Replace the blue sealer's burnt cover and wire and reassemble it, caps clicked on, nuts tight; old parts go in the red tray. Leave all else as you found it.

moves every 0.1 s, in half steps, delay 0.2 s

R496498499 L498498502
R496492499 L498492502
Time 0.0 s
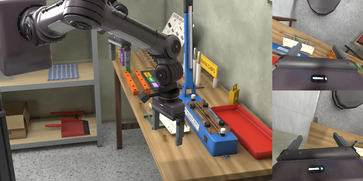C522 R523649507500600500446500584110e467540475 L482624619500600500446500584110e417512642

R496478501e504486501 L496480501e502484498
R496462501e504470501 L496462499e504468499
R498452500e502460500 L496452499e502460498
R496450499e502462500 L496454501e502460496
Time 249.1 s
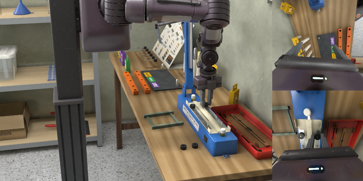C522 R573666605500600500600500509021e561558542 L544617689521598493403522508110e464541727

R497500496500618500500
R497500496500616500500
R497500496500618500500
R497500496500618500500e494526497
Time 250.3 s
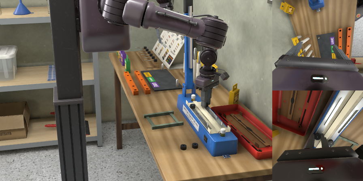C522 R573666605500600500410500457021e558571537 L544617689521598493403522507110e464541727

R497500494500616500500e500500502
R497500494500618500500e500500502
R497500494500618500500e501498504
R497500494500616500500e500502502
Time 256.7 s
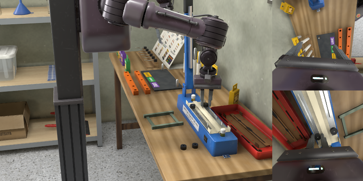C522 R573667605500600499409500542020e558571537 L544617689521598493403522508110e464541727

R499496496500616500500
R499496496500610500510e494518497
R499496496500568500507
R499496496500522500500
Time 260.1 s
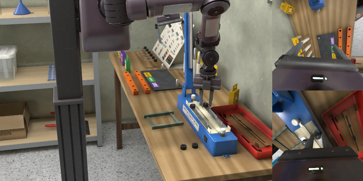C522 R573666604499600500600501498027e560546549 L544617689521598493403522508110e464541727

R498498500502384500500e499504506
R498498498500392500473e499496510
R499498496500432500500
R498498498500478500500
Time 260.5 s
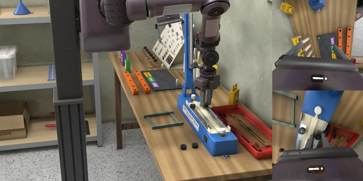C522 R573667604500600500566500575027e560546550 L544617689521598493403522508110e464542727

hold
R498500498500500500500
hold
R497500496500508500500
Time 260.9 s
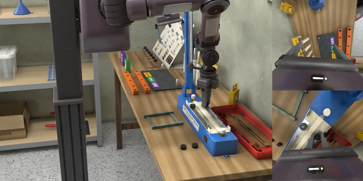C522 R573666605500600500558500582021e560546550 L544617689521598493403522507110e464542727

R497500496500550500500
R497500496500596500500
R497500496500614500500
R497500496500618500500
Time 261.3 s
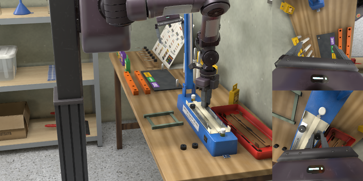C522 R573666605500600500589500546021e561549548 L544617689521598493403522508110e464542727

R497500496500620500500
R497500496500620500500
R497498496500618500500
R497498496500620500500
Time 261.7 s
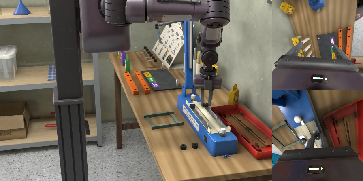C522 R573667605500600500595500470021e561557542 L544617689521598493403522508110e464542727

R497498496500620500500
R497498496500620500500
R497498496500620500500e493528491
R497498496500618500500
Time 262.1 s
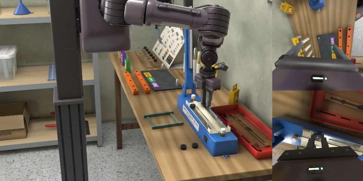C522 R573667605501600500535500406021e560565539 L544617689521598493403522508110e464542727

R497498496502618500500
R497498496502620500500
R497498496500620500500e498510502
R497498496500620500500e501498506
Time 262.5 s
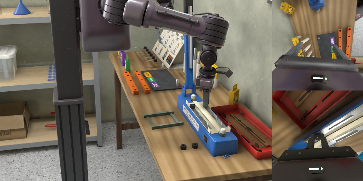C522 R573667605501600500449500414021e558572537 L544617689521598493403522508110e464541727

R497498496500618500500e501498506
R497498496500618500500e501498506
R497498496500620500500e500502502
R497498496500620500500e500498502
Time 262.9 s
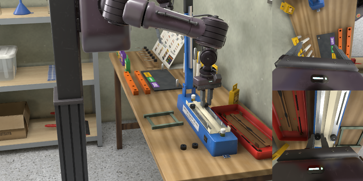C522 R573667605500600499401500486021e558571537 L544617689521598493403522508110e464541727

R497498496500620500500e500500502
R497498496500618500500e500500502
R497498496500620500500
R497498496500612500510e494518497
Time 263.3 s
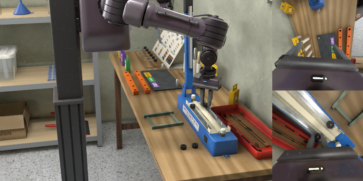C522 R573667605500600499428501569021e558571537 L544617689521598493403521508110e464541727

R497498496500568500506
R497498496500524500500
R499498496
R500498498502492500500
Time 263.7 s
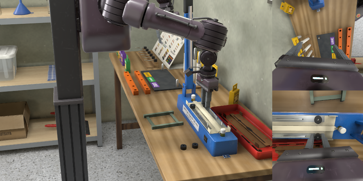C522 R573667604500600499473501596031e557574537 L544617689521598493403522508110e464541727

R500498500502450500500
R498500498500406500500
R498498498500386500500e510468515
R498498500500382500500
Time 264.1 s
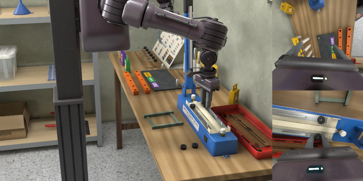C522 R573667604500600500440500580027e558572537 L544617689521598493403522508110e464541727

R498498498500382500500
R498498498500384500500
R500498498500384500500e506468517
R498498498500382500500
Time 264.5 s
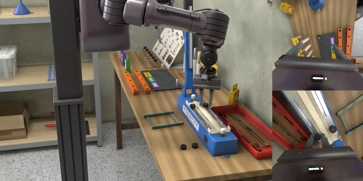C522 R573667604500600499400500503027e560565539 L544617689521598493403522507110e464541727

R498498498500384500500
R498498500502384500500e504466519
R498498498502384500500
R498498498500382498500
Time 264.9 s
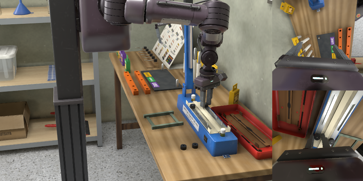C522 R573667604500600500435500424027e561558543 L544617689521598493403522508110e464541727

R496500499500382498500
R498498498500384500500e498462530
R500498498500384500500
R500498498500384500500e497482520
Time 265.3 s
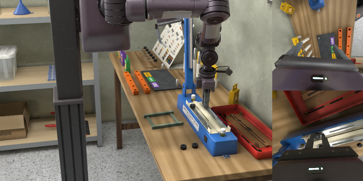C522 R573667604500600500520500402027e561550547 L544617689521598493403522508110e464541727

R498498498502384500500e500498502
R499500496502384500500e500500502
R499500496500382500500e499500508
R498498500500382500500e499502506
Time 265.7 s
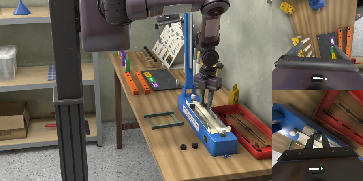C522 R573667604500600500589500454027e560547549 L544617689521598493403522508110e465541727

R498498500500384500500e500508502
R498498498500382500500e500508500
R498498498500382500500e502502500
R498498498500392500473e501496504
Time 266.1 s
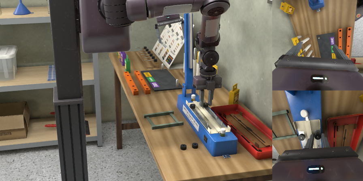C522 R573667604500600500591500542027e560547549 L544617689521598493403522507110e464542727

R498500498500434500500
R496502498500476500500
hold
hold
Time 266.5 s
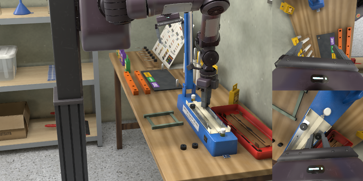C522 R573667604500600500558500582027e560546550 L544617689521598493403521508110e465540727

hold
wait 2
R497498496500548500500
R497498496500594500500
R497498496500610500500
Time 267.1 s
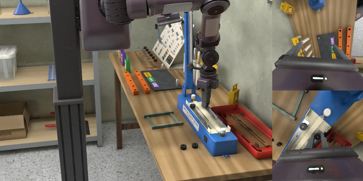C522 R573667605500600500561500579021e561547549 L544617689521598493403522508110e465540727

R497498496500610500500
R497498496500610500500
R497498496500612500500
R497498496500612500500
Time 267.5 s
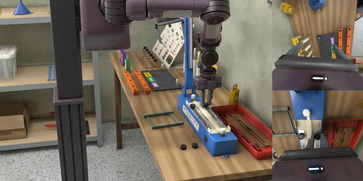C522 R573667605500600500600500509021e561555544 L544617689521598493403522508110e464541727

R497498496500612500500
R497498496500612500500
R497498496500610500500e495526489
R497498496500610500500
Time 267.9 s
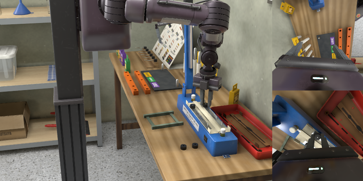C522 R573667605500600500566500425021e560563540 L544617689521598493403522508110e464541727

R497498496500612500500
R497498496500612500500
R497498496500610500500
R497498496500612500500
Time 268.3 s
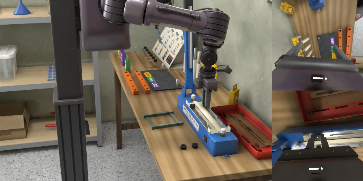C522 R573667605501600500498500400021e559569538 L544617689521598493403522508110e464541727

R497498496502614500500e498506500
R497498496500612500500
R499498494500612500500e500500502
R497498494500612500500e501498504
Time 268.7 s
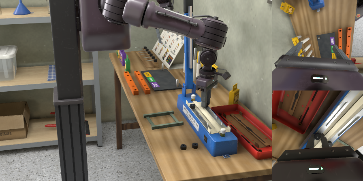C522 R573667605501600500419500442022e558572537 L544617689521598493403522508110e464540727

R497498492500612502500e501496504
R497498494500614502500e499502504
R497498496500606500500e501500508
R498498498500566500500
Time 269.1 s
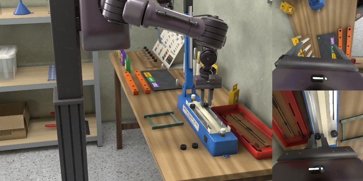C522 R573667604500600500401500511023e558571537 L544617689521598493403522508110e465540727

R498498500500524500500
hold
hold
hold
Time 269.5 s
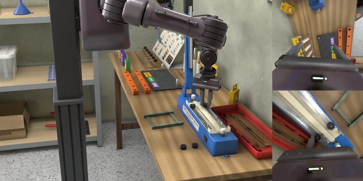C522 R573667604500600499413500549020e558571537 L544617689521598493403522508110e465540727

R500498498500530500500
R500498498500554500500e501494504
R500498498500542500500
hold
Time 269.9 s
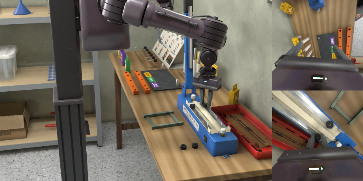C522 R573667604499600499424500564022e558571538 L544617689521598493403522508110e465540727

hold
hold
hold
R498498498500502498510
hold
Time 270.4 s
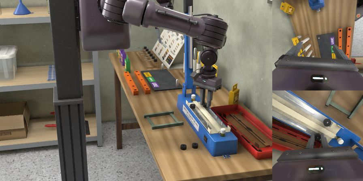C522 R573667604499600499428500569022e558571538 L544617689521598493403522508110e465540727

hold
hold
hold
hold
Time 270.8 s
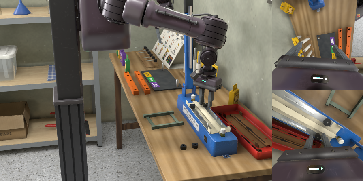C522 R573666604500600499429501570032e558571538 L544617689521598493403522508110e465540727

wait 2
R499480496502494500500
R497462492502484500500
R491462475500466500500e505468474
R482472451500448500500
R475484426500434502500
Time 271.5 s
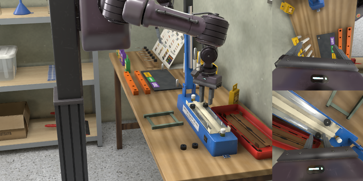C522 R572661603500600500422500563032e559567534 L544617689521598493403522508110e465540727

R469494409500422502500
R466500403500418500500
R466500403500418500500e474474420
R466500403500416500500e468470421
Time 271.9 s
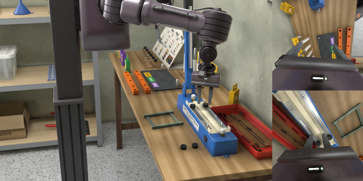C522 R567659586500600500401500514032e555562517 L544617689521598493403522508110e465541727

R468498405500416500500
R466500405500416500500
R466504405500416502500
R472520418500420500500
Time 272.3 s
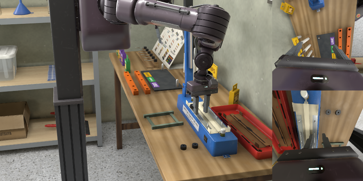C522 R560659565500600500412500453032e546556498 L544617689521598493403522507110e464540727

R476540434500426500500
R487558462500430500500e493508495
R496568487500438500500e516518520
R500558500500458500500
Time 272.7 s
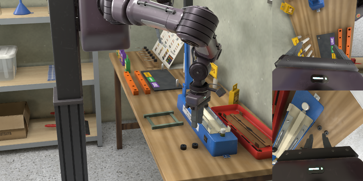C522 R554665549499600500453500412032e538556489 L544617688521598493403522508110e465540727

R498538500500478500500
R498518500
hold
hold
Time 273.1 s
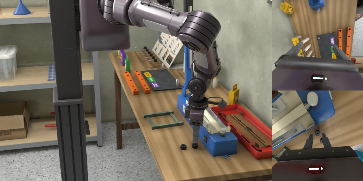C522 R554677548499600499479499402032e541560492 L544617689521598493403521508110e465541727

hold
hold
hold
hold
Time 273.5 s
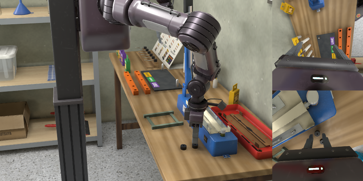C522 R554677549500600500479499402032e541560492 L544617689521598493403522508110e465541727

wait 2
R500512502
R500524502
R498530500e499524504
R498526500502500498500e494524499
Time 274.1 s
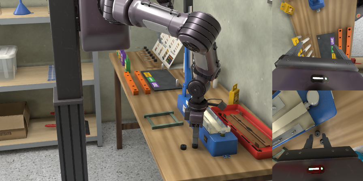C522 R554679549499600499479499402032e542561493 L544617689521598493403522508110e465541727

R498514498e496514499
R498504498
hold
R498498500500500500468
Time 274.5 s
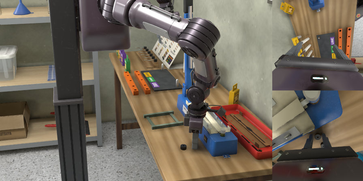C522 R554683549500600500479500402032e540565493 L544617689521598493403522508110e465541727

hold
hold
hold
hold
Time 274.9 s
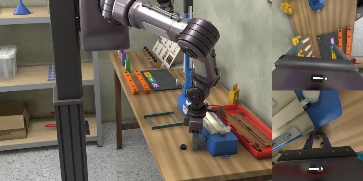C522 R554683549500600500479500402021e540565493 L544617689521598493403522508110e465540727

hold
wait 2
R498482500500486500500
R498462500500470500500
R498444498500442500500
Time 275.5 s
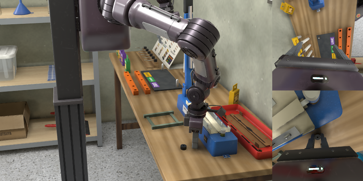C522 R554682549500600500483500401020e540564493 L544617689521598493403521508110e465540727

R498434498500414500500
R502432502500402500500e499460494
R509436505498400500500e506460501
R525446513498400500500e517464510
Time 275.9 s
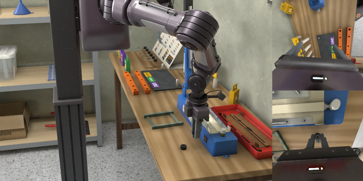C522 R554668549500600501541501409020e539556490 L544617689521598493403522508110e465541727

R540460521500402500500e522478519
R553476525500400500500e527492528
R557490529500400500500
R558496532500402500500
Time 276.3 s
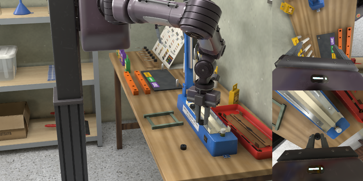C522 R563659553500600500593500463020e542551493 L544617689521598493403521508110e465541727

R558500532500402498500
R557502529502404498500
R549504524500412500500
R532512516500444500500
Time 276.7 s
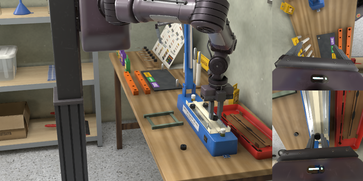C522 R576659560500600500593500536020e550549503 L544617689521598493403522508110e465541727

R515518508500478500500
R504514501
hold
hold
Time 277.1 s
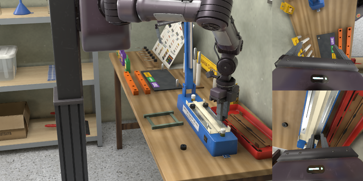C522 R581662563500600500581500559020e553549509 L544617689521598493403522508110e464541727

hold
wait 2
R498500500
R500506500
R500510500
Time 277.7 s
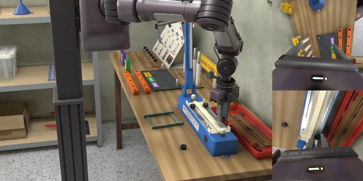C522 R581662563500600500581500558020e553549509 L544617689521598493403522508110e464541727

R498510500e507500509
R498510498
R498510498
R498510498
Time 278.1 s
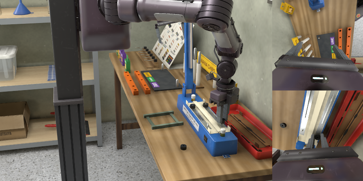C522 R581665563500600500581500558020e554550510 L544617689521598493403522508110e465540727

R498504500
hold
hold
hold
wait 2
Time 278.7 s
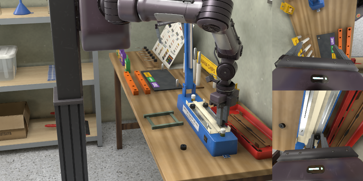C522 R581666563500600500581500558020e554551511 L544617689521598493403522508110e465540727

hold
R496500499500550498500
R496500499500600498500
R496500499500616500500
R496500499500618500500
R496498499500618498500
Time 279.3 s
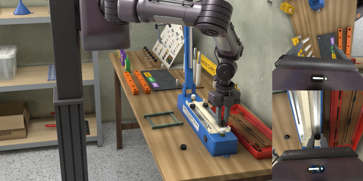C522 R581666563500600500600500492020e553555509 L544617689521598493403521508110e464540727

R498498500500618498500e495518493
R498498500500618500500
R498498500500618500500
R498498500500618500500
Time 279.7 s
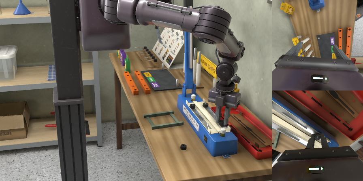C522 R581666563500600500565500424020e551559506 L544617689521598493403522508110e464541727

R498498500500618500500
R498498500500618500500
R496498499500618500500e496516499
R496498499500616500500
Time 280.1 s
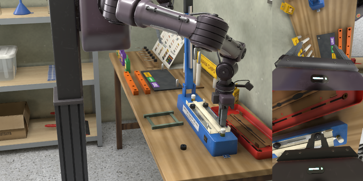C522 R581666563500600500480500402020e549565505 L544617689521598493403522508110e464541727

R496498499500616500500
R496498499500618500500
R496498498500618500500
R496498498500616500500e498516504
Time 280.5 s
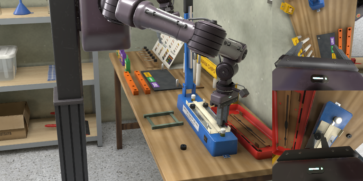C522 R581666563500600500411500455020e547569504 L544617689521598493403521508110e464541727

R496498498500618500500
R496498499500618500500
R496498499500618500500
R496498499500616500500e498512504
